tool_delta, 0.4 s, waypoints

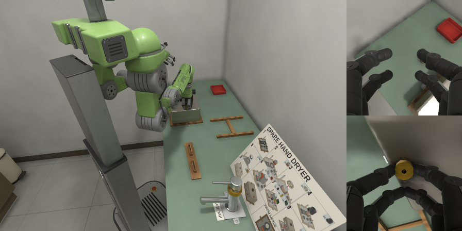R 43 680 1046, 0 100 0, 29 0 96, 19, tips 18 -17 146, 18 18 146, -18 5 143, -18 -5 143. L -61 489 1403, 44 71 55, 79 0 -62, 34, tips 19 25 146, 18 -25 146, -18 -25 146, -18 25 147. Base. Camera 807, -5 58 82, 100 8 0

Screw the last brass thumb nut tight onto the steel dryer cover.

R508485500500499612485t500524488i500466482m500476485r500524485 L500500500500500500501i500500500m500500500r500501500 B500500500
